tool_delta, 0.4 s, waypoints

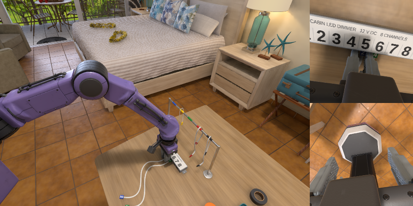R -213 528 -11, 0 100 0, -15 0 -99, 94. L 57 697 465, -1 100 0, 49 0 -87, 14. Base. Camera 715, 1 63 78, 100 -1 0

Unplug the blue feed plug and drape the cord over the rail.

R500500500 L500501501500501500486 B500500500
